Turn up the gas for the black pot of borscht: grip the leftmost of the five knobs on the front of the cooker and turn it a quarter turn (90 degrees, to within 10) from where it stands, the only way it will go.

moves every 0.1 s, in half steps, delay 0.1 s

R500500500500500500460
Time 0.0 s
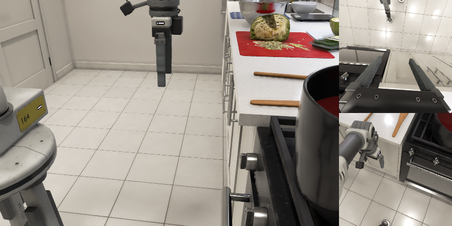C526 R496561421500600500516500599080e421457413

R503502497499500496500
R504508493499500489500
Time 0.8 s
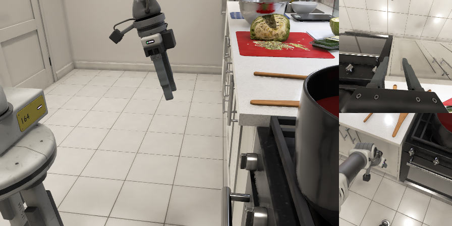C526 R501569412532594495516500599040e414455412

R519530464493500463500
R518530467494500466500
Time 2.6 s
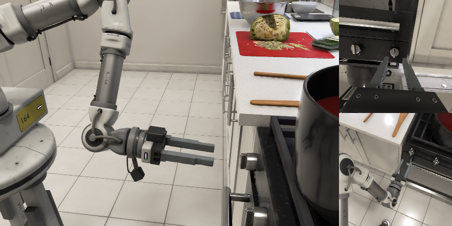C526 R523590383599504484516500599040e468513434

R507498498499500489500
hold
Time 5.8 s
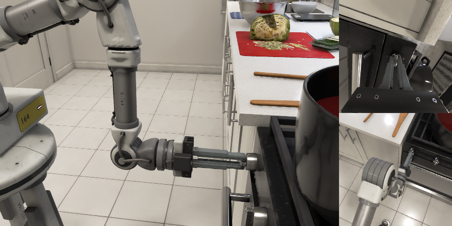C526 R538592379599500483501400509009e468507397

R500498502511498499500
hold
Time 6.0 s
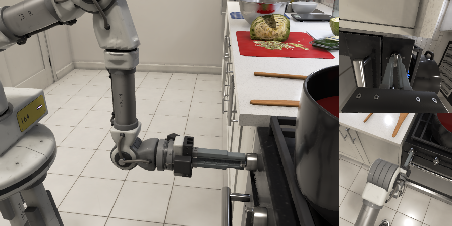C526 R538592379599500484500400500009e468507397

hold
R500498502498500500531
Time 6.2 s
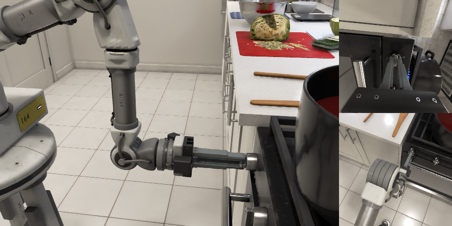C526 R538592379599500484500400500009e468507397

hold
hold
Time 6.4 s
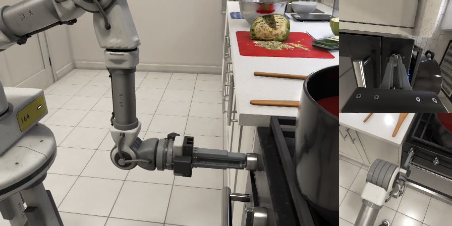C526 R538591380599500484500400500017e468507397

hold
hold
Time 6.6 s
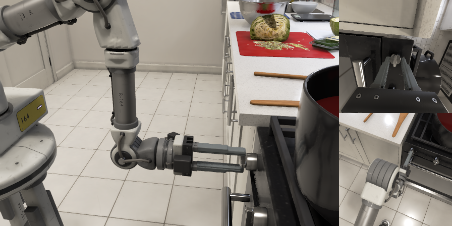C526 R538591380599500484500400500040e468507397

hold
R492502500
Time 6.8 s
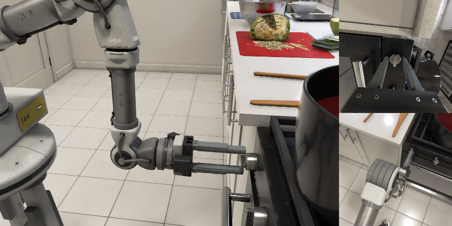C526 R538591380599500484500400500040e468507397

R474500504
R451500508
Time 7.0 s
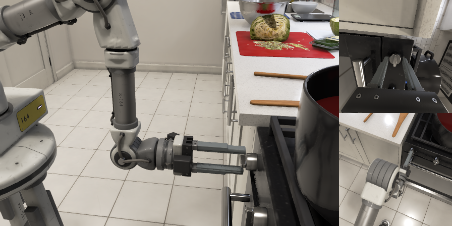C526 R536592380599500484500400500040e468506397

R427500513
R412500513
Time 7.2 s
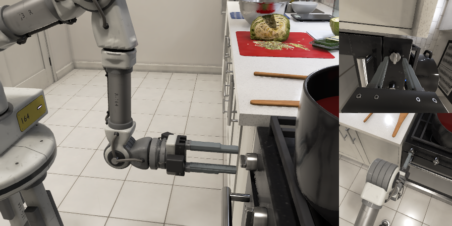C526 R530591381599500484500400500040e468506397

R408500514
R419500513e506516501
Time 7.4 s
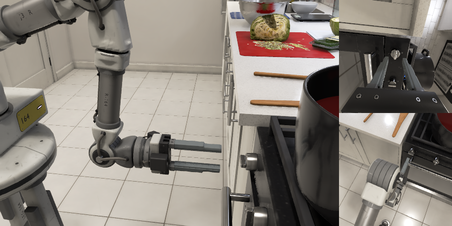C526 R521591382599500484500400500040e468507396

R440500510e506516501
R464500505e504512501
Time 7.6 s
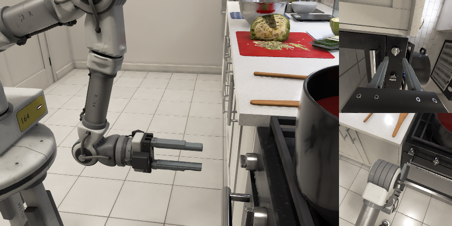C526 R513591384599500484500400500040e469508396

hold
hold
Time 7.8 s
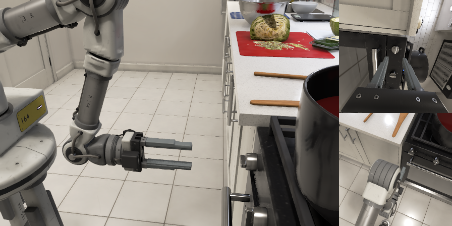C526 R509591384599500484500400500040e469509396

hold
hold
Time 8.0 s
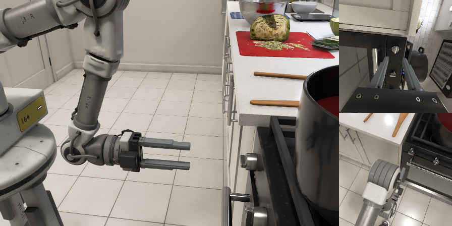C526 R509591384599500484500400500040e469509396

hold
hold
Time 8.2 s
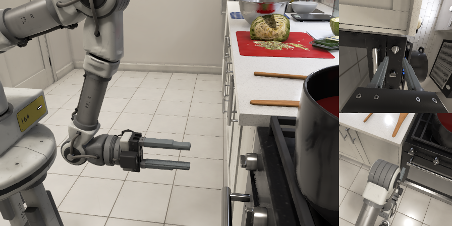C526 R509591384599500484500400500040e469509396

hold
hold
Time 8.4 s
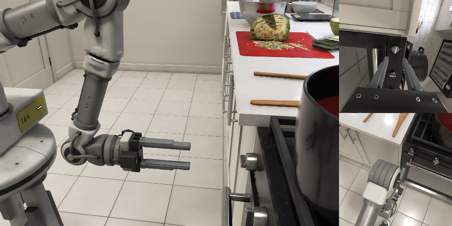C526 R509591384599500484500400500040e469509396

hold
hold
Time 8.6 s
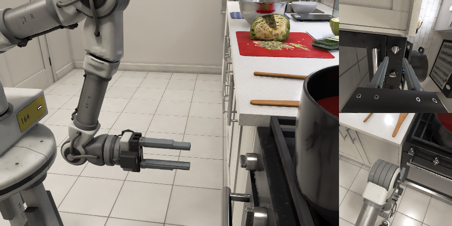C526 R509591384599500484500400500040e469509396

hold
hold
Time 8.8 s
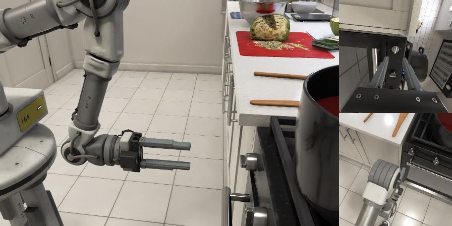C526 R509591384599500484500400500040e469509396

hold
hold
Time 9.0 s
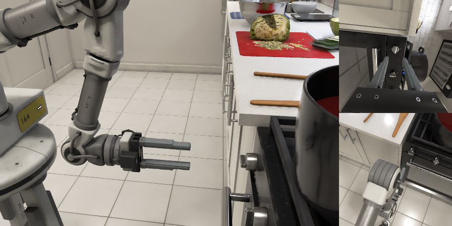C526 R509591384599500484500400500040e469509396

hold
hold
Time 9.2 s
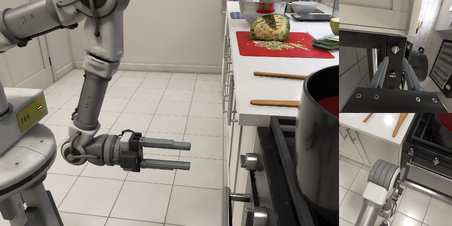C526 R509591384599500484500400500040e469509396

done
